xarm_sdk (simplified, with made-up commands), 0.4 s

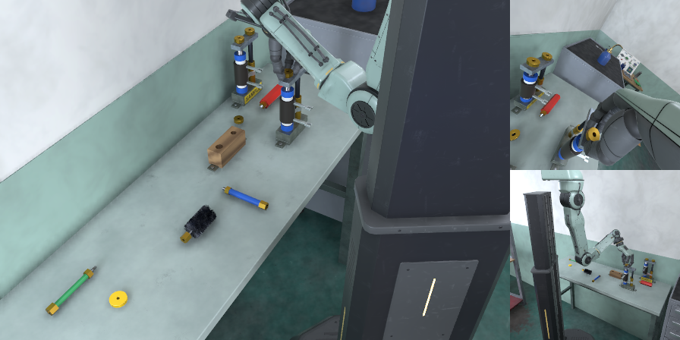R 478 211 224, 0 0 -100, 76 -65 0, 24, tips 19 32 148, 32 74 151, 8 77 151, -14 50 69. Base. Camera -738 289 952, 75 1 -66, -1 -100 -3
arm.set_servo_cartesian([477.7, 210.9, 223.7, 179.9, 0.2, 49.8])
arm.set_gripper_position(176)
arm.move_thumb(19.0, 32.4, 148.5)
arm.move_index(31.6, 74.2, 150.6)
arm.move_middle(7.9, 76.6, 151.0)
arm.move_ring(-13.6, 50.2, 68.8)
base.move(0.0, 0.0, 0.0)

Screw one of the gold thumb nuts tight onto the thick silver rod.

arm.set_servo_cartesian([476.6, 209.9, 223.9, 180.2, 0.1, 86.5])
arm.set_gripper_position(259)
arm.move_thumb(19.0, 28.2, 148.5)
arm.move_index(30.9, 82.6, 149.8)
arm.move_middle(7.9, 83.5, 149.8)
arm.move_ring(-13.7, 49.1, 74.3)
base.move(0.2, 0.0, 0.0)
